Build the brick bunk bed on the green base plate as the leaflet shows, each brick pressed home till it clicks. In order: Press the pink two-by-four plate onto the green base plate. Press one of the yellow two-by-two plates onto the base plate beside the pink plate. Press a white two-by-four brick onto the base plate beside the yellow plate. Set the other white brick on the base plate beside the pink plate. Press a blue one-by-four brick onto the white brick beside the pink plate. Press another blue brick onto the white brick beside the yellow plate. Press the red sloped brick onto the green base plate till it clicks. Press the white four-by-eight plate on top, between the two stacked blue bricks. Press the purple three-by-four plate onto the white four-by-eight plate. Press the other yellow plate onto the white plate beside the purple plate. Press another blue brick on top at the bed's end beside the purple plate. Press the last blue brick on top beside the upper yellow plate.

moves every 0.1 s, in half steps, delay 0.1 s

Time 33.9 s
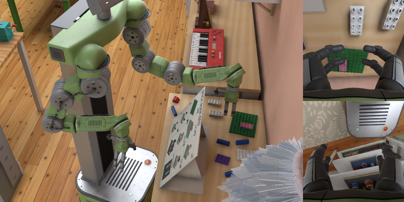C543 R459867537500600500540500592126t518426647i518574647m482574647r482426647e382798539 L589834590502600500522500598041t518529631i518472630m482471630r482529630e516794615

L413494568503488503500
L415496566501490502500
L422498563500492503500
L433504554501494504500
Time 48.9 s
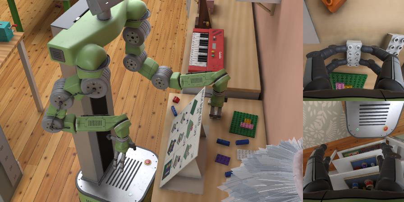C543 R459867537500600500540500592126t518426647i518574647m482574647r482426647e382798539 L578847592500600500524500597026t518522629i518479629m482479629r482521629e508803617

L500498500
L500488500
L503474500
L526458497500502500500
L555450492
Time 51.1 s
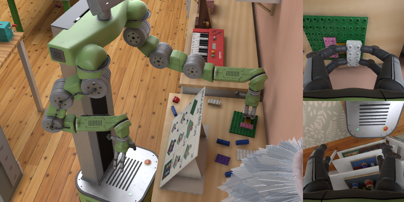C543 R459867537500600500540500592126t518426647i518574647m482574647r482426647e382798539 L620842585500600501531499595026t518522629i518479629m482479629r482521629e547778607

L498516501
L498510501
L498506501
L498504501
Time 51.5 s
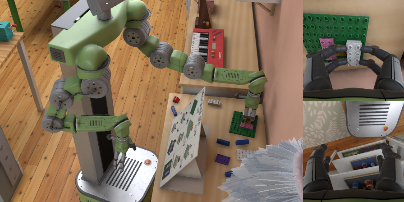C543 R459867537500600500540500592126t518426647i518574647m482574647r482426647e382798539 L620844585500600502530498595026t518522629i518479629m482479629r482521629e547778607

L497504500
L496502498
L496502498
L497502500
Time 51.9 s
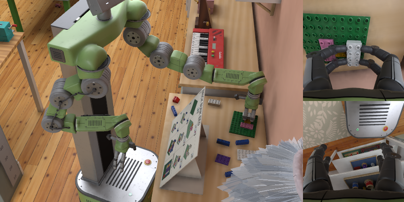C543 R459867537500600500540500592126t518426647i518574647m482574647r482426647e382798539 L620845585500600502530498595026t518522629i518479629m482479629r482521629e546779607

hold
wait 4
L498506501t500488494i500520490m500520490r500480489
L498512501t500483490i500526484m500527483r500473483
L498518501i500527484
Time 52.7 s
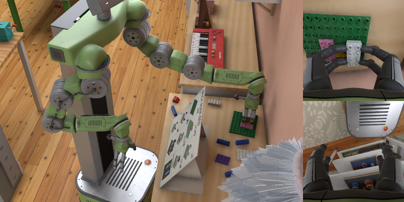C543 R458867537500600500540500592126t518426647i518574647m482574647r482426647e382798539 L620845585501600502530498595026t518521629i518479628m482479629r482521629e546779607

L498524501
L498530501
L498536501i500527483
Li500527484
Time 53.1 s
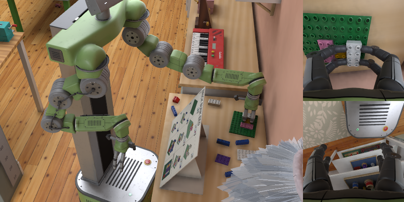C543 R458867537501600500540500592126t518426647i518574647m482574647r482426647e382798539 L620846585501600502530498595027t518521628i518479628m482479628r482521628e547778607

hold
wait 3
L496516501501500504500t500491496i500515493m500515493r500485493
L496502501t499500500i500501500m500501500r500499500
L496500501t500501500i500499500m500499500r500500501
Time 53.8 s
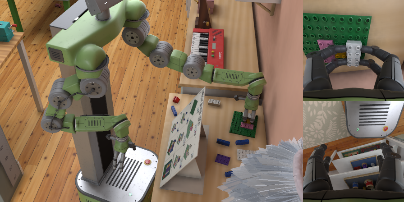C543 R458867537500600500540500592126t518426647i518574647m482574647r482426647e382798539 L620846585500600502530498595026t518522629i518479628m482479628r482521628e547778606

Lt500502500r500501500
Lt500502500i500498500m500498500r500501500
Lt500502500i500498500m500498500r500502500
Lt500502500
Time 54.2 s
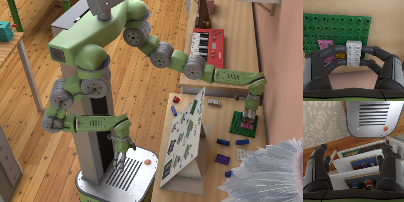C543 R459867537500600500540500592126t518426647i518574647m482574647r482426647e382798539 L620846585499600502530498595031t518524628i518477628m482477629r482523629e547779606

L500496500i500498500m500498500r500502500
L498488501t500503501i500497501m500496501r500504501
L495474504i500497501
L481456515t500502502i500497502m500497502
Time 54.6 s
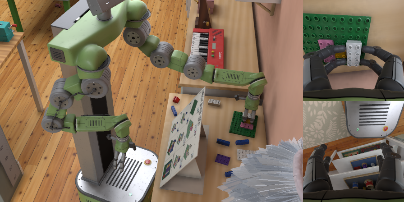C543 R459867537500600500540500592126t518426647i518574647m482574647r482426647e382798539 L620845585499600502530498595036t518527629i518475629m482474629r482526629e546778607

L463442527r500502501
L439456542i500498501
L423476554498498501500
L417488559
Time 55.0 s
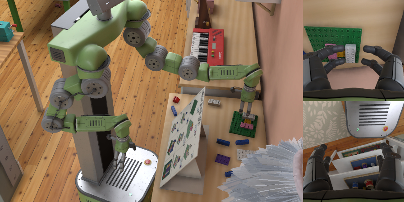C543 R459867537500600500540500592126t518426647i518574647m482574647r482426647e382798539 L608835593501600501530499595040t518528631i518472630m482472630r482528630e535786613

L415490561
L414492559
L416492558500498503500
L423496554
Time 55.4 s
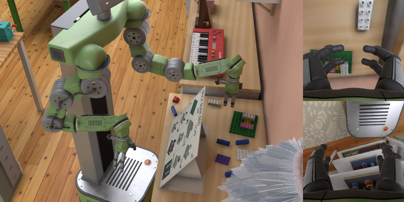C543 R459867537500600500540500592126t518426647i518574647m482574647r482426647e382798539 L592833605501600500529499596040t518528631i518472630m482472630r482528631e517793620

Re500502500 L434502548e434498523
L454512532e451498516
L474518519
hold
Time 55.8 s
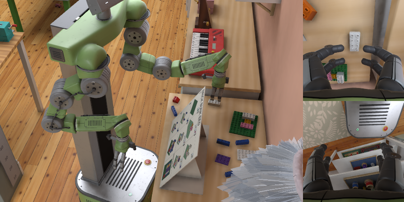C543 R459867537500600500540500592126t518426647i518574647m482574647r482426647e382798539 L580834613500600500529500596040t518528631i518472630m482472630r482528631e506794624

L497504503500500500500
hold
hold
hold
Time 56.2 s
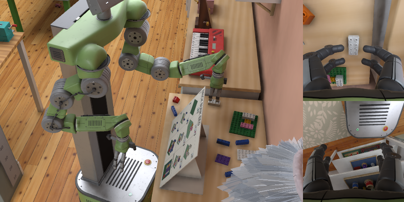C543 R459867537500600500540500592126t518426647i518574647m482574647r482426647e382798539 L579835614500600500529500596040t518528631i518472630m482472630r482528631e506794624

hold
hold
L500520500
L500540500
L498542501
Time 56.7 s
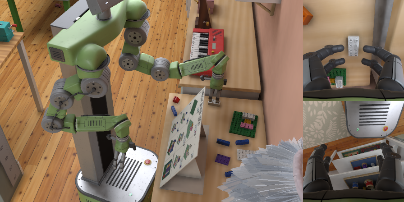C543 R459867537500600500540500592126t518426647i518574647m482574647r482426647e382798539 L579841614500600500529500596040t518528631i518472630m482472630r482528631e506797624

L498536501
L500528500
L500520500500500500500t500497500i500503500m500503500r500497500
L497512500t500491500i500508500m500508500r500492500
